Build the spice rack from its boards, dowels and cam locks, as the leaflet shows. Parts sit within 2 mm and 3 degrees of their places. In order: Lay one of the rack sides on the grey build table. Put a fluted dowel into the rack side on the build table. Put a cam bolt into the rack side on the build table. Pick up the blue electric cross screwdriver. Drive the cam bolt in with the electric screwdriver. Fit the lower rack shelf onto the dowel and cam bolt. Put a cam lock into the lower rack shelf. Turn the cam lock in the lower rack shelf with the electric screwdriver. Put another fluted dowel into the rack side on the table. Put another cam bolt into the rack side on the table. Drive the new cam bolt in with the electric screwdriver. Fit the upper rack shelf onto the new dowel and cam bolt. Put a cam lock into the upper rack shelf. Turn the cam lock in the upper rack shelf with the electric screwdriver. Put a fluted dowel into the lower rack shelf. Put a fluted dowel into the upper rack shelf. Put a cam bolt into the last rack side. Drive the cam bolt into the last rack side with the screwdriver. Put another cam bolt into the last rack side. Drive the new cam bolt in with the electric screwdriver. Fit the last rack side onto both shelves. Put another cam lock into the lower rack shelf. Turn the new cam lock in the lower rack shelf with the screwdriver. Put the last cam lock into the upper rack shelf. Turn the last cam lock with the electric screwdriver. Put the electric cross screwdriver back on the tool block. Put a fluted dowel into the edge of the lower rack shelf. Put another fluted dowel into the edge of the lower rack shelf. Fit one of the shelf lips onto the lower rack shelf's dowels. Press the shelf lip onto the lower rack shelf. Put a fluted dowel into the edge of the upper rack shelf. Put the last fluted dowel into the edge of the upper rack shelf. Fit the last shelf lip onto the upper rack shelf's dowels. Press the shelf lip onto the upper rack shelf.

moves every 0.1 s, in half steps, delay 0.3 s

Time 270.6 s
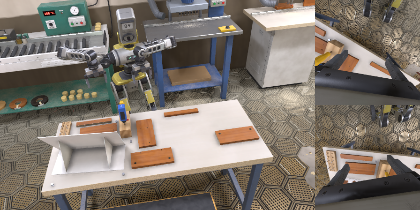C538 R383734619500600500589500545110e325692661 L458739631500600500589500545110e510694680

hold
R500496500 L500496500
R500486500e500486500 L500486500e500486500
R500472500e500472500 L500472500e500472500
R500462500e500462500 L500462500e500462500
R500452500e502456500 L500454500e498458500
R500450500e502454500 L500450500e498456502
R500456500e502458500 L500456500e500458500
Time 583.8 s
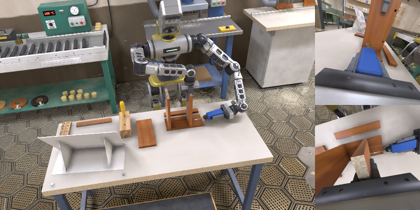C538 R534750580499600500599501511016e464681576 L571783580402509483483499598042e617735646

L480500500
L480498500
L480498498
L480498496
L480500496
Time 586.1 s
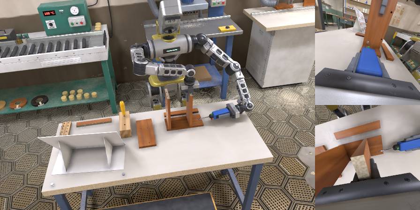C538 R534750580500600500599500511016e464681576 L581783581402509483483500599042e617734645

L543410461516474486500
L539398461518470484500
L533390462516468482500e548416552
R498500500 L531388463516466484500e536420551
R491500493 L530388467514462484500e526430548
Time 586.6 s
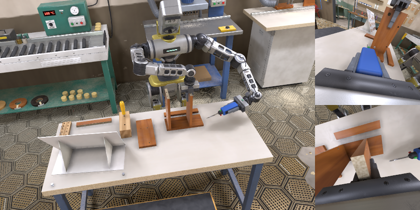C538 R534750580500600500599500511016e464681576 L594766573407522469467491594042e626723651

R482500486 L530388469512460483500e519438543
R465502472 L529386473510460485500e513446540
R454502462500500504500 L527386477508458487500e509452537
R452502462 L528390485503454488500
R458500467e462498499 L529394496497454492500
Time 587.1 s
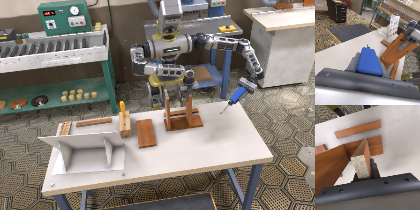C538 R532750579500600500599500512016e462681575 L603735564429543444434488575042e635703665

R467500474e472496501 L531398508491454493500
R478500483e480496502 L532406520488454497500
R487500490e490498501 L527426528486462498500
Re500500500 L521450527488472499500
L510474515492486501500
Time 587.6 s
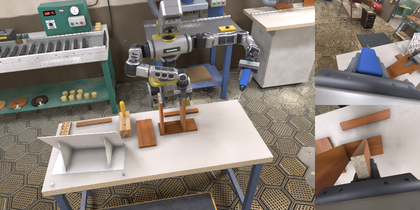C538 R522750570500600500599500512016e452681575 L611706563464547419408497539042e637692677

R498502500500500504500
L500498498
hold
L500500500500498500500
L498500500
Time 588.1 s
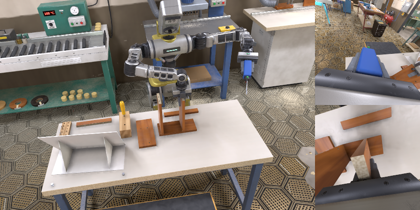C538 R521750569500600500599500512016e450681575 L614697567479540411403500523042e636691686

hold
hold
hold
R500494500501502504500
hold
hold
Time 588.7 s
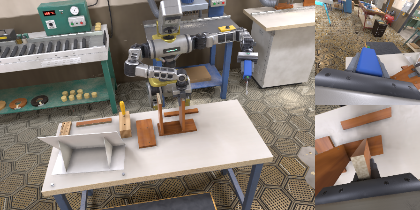C538 R521750569500600500599500512016e450681575 L614697567480541411402500522042e636691686

hold
hold
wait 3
R500494500501500504528
R500500502500500500500
hold
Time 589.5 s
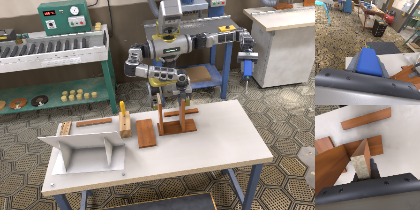C538 R521750569500600501599500511016e451681575 L614697567480541411403500522042e636691686

hold
R498500500
R498486500498496500500
R498466500
R498438500
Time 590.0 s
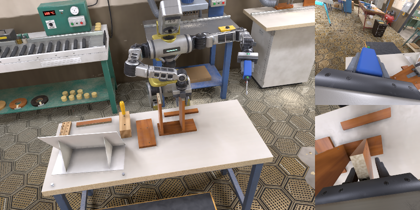C538 R521750569500600501599500511044e451681575 L614697567480541411403500522042e636691686

R500412500
R500396500
R500394502
R500406500
R500428500e504462513
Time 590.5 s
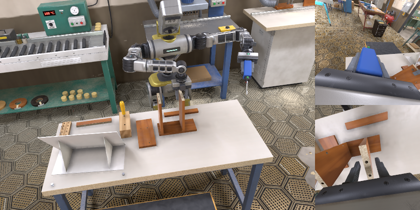C538 R521733569500600500599500513044e449675576 L614697567480541411403500522042e636691686

R500456500
R500482500
hold
hold
hold
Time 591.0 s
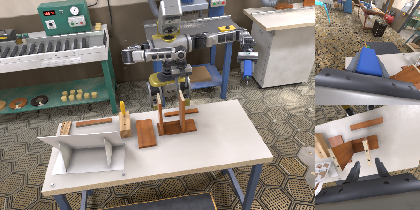C538 R521714569500600500599500513044e449665580 L614697567480541411403500522042e636691686

hold
B500500496
B498500485
B497500470
R496500502 B495500456
L496498498 B494500444
R498500500 B493500436
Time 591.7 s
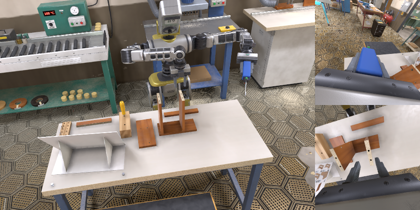C538 R518714569500600500600500510044e448664581 L611697564477541412403500525042e636691683

R498500500 B493501431
B493501430
B493501432
B493500437
B494500444
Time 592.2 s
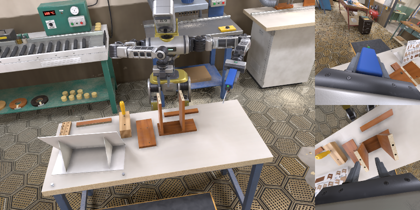C538 R492714573500600500599500486044e428664599 L582697546457541420412500547042e634691658

B495500455
B497500469
L503498501 B499500484
R504500499 L504498500
hold
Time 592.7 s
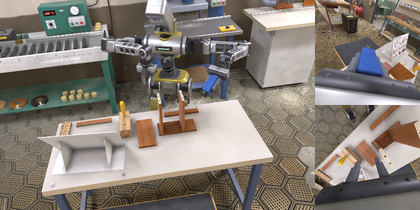C538 R470714581500600500594500465044e413665622 L552697536441541431424500565042e627691632

L503498501
hold
hold
hold
hold
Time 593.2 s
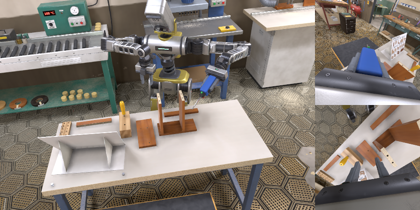C538 R470714582500600500593500464044e412664625 L551697535440541431425500566042e626691629

R479510491496516501476
R456520481493532505500
R439526475491542506500
R430530474490550506500
R428532475487554505500
R428532475487554505500
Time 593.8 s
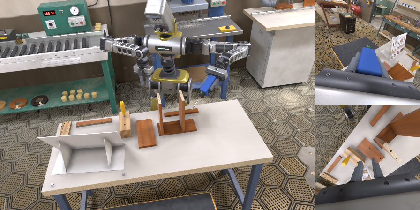C538 R465716580498600498588501453020e410665626 L551697535440541432425500566042e626691629

R427532479487554505500
R430532480486554503500
R431532484486554503500e479506517
R432530486486554503500
R433528488484554504500
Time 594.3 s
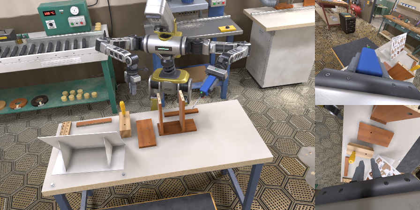C538 R445725573490599489554497416020e401668631 L551697535440541432425500566042e626691629

R432532490484554502500
R432532492484552502500
R435530493484552502500
R435530493481552501500
R434530496481552501500
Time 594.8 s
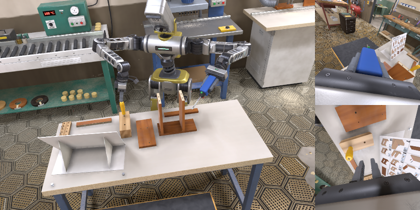C538 R426734569480597484505484401020e395671636 L551697535440541432425500566042e626691629

R435530500481552501500
R436530501479552502500
R438528501478552500500e488510513
R439530503478552500500
R439528504477552501500
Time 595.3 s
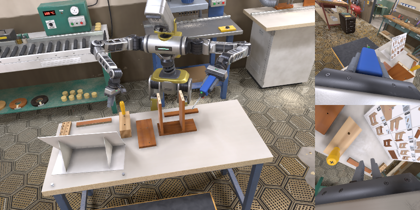C538 R407742567470593480457468415020e390676640 L551697535440541432425500566042e626691629

R438530507477552501500
R439528509476550499500
R440528511474550499500
R440528513474550499500
R440530513474548499500
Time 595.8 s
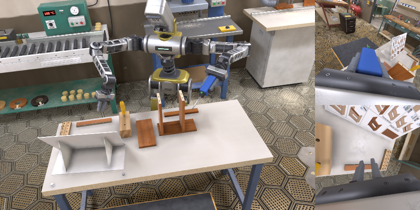C538 R390751568459589479424454455020e387681644 L551697535440541432425500566042e626691629

R441530514472548500500
R442528516472548500500
R443526518472548500500
R444528522470548499500
R445528524470548499500e492516514
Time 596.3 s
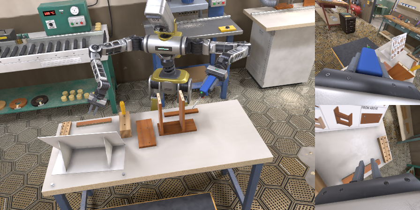C538 R373759572449584479414449507020e383687648 L551697535440541432425500566042e626691629

R443528525470548499500e495514510
R443528525470546501500
R446528528468546502500
R448526531468546500500
R447526534468546500500
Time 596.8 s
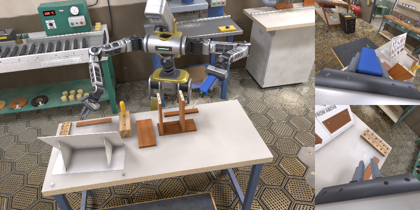C538 R357767577441578482429460558020e381692652 L551697535440541432425500566042e626691629

R449528535468546502500
R449528535468544502500
R454524535470542501500
R461520532475536501500
R478512520486520501500
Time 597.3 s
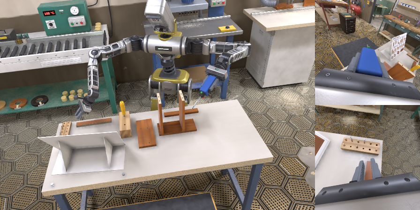C538 R344774585434574486459480589020e380699656 L551697535440541431425500566042e626691629

hold
hold
R500500500500500500500
hold
hold
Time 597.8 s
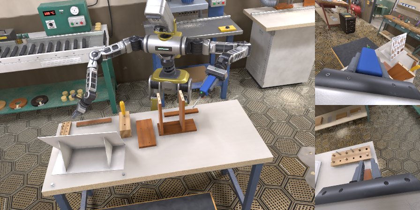C538 R334779592430571492488500599020e379702658 L551697535440541431425500566042e626691629

hold
hold
hold
R501500497
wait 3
R478502500
R457506495
R446514493
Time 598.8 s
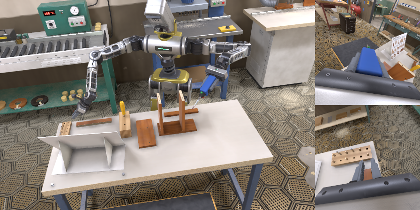C538 R334779592430571492488500599020e379702658 L551697535440541432425500566042e626691629

R446522493
R464530497
R486534497
R497530499
R500522500
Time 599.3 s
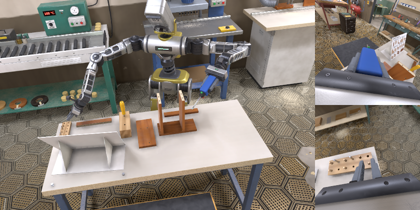C538 R323782591430571492488500599020e381706654 L551697535440541432425500566042e626691629

R500512500
hold
hold
R500500500500500500480
hold
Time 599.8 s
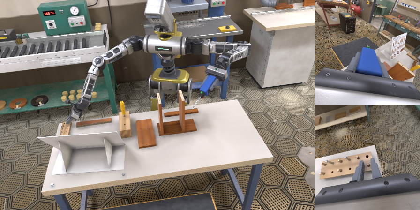C538 R321789591430571492488500599020e384711651 L551697535440541432425500566042e626691629

hold
hold
R500496500
R500476500e492478507
R504452499500498500500e483464517
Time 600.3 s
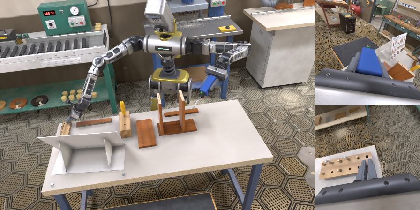C538 R321789591430571492488500599006e384711651 L551697535440541432425500566042e626691629

R522438491504488494500e478454530
R546436480507476491500e477452535
R570444470510464487500
R587456464513454484500
R595460463512448482500
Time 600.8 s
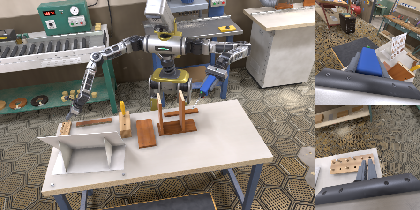C538 R325778589432573488481499598006e381704655 L551697535440541432425500566042e626691629

R600460465512448482500
R605458467511446485500
R605458467508446486500e495476510
R605458472506446487500e498476507 Le501496502
R608458475506444489500
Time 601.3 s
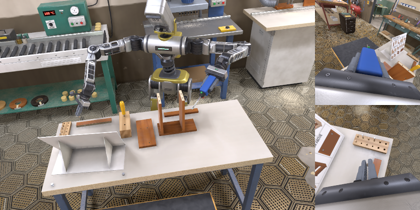C538 R350765579453583471440494579006e377695663 L551697535440541432425500566042e626691629

R610458478505444490500
R608458479502444488500
R609458483500444489500
R610458485499444492500
R611458487497444493500e507484480
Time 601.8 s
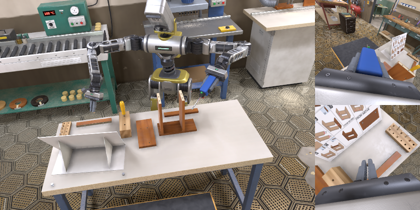C538 R380753572482589458407499538006e376689665 L551697535440541432425500566042e626690629

R610460489496444491500
R609460492494446491500
R607460494493446492500
R608462496491446493500
R610464500490446491500
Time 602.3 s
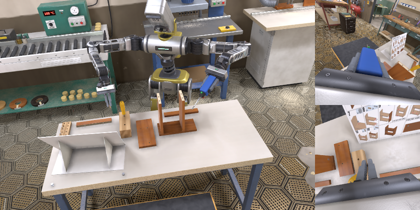C538 R408743569510588454401506490006e377686661 L551697535440541432425500566042e626691629

R608464503490446491500e515494466
R607464503487446490500
R607466505486446491500
R606468508486446491500
R603468511484448491500
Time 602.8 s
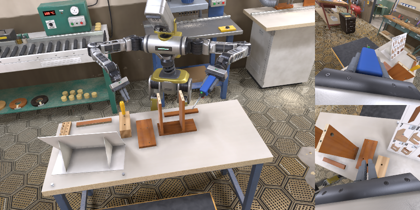C538 R441731568542582461423509437006e381685653 L551697535440541432425500566042e626691629

R598470513484452491500
R582474511488460492500
R559480509491470493500
R532490505494484496500
hold
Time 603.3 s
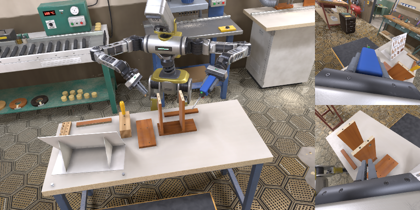C538 R470722571564573476463502407006e388688641 L551697535440541431425500566042e626691629

hold
R498500501
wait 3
R519502495
R541504488e524490473
R549504487
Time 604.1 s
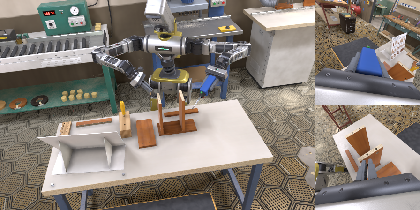C538 R476721572568571480473500404006e391689637 L551697535440541432425500566042e626691629

R545504489
R531506492
R517508495
R507510497
R502510499
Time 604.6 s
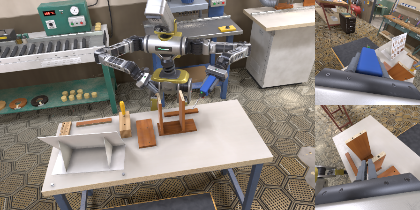C538 R485722569568571481473500404006e396687630 L551697535440541431425500566042e626691629

R500506500
R499502498
R500502500
hold
R501500502
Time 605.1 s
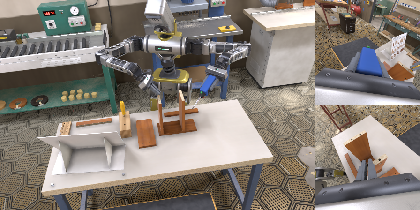C538 R488724568568571480472500404006e398688629 L551697535440541432425500566042e626691629

R499500503
hold
R496500501
R497502499
R501502497
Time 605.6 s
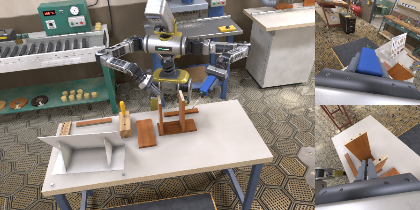C538 R488724568568571480472500404006e398688629 L551697535440541432425500566042e626691629

R502504499
R501506502
hold
hold
hold
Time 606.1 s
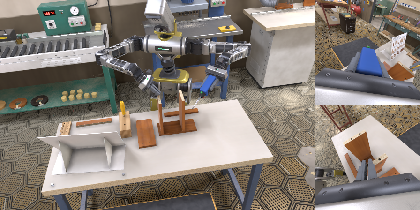C538 R488725568568571481473500404006e398689629 L551697535440541431425500566042e626691629

R498508501
R498514501
R500520500
R498522501
R498524501
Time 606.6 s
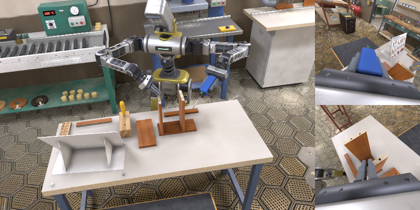C538 R488725568568570480472500404006e398689629 L551697535440541431425500566042e626691629

R498524501
hold
hold
R498512501
R500502500
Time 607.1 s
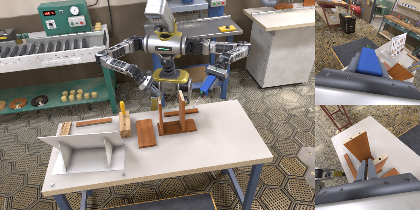C538 R488726568569570480472499404006e398690629 L551696535440541431425500566042e626691629

R500500500
hold
hold
hold
R500496500500500500514
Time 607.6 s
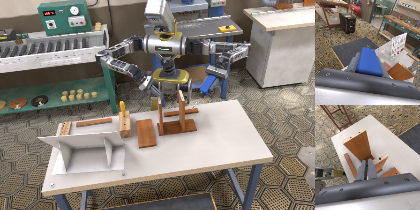C538 R488727568568570480473500404006e398690629 L551697535440541431425500566042e626691629

hold
hold
hold
R498498501
R496488501
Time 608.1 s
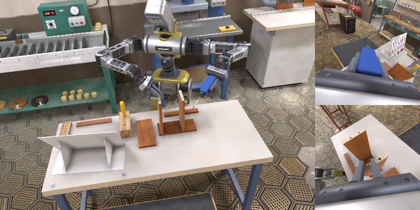C538 R488726568568571480472500404020e398690629 L551697535440541431425500566042e626691629

R496476501
R498482501
hold
hold
R501500502500498500480
hold
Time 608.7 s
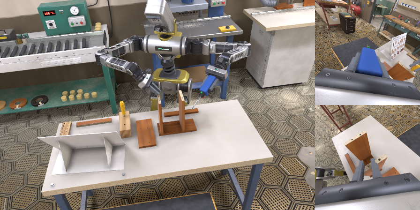C538 R487723568568571481472500404020e398688629 L551697535440541432425500566042e626691629

hold
hold
R498502501
R498506501
R500512500
R500520500
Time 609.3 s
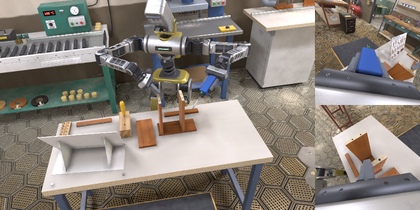C538 R487723569568571481473500404000e398688629 L551697535440541432425500566042e626691629

R500530500
R500540500
R500546500
R500544500503500503500
hold
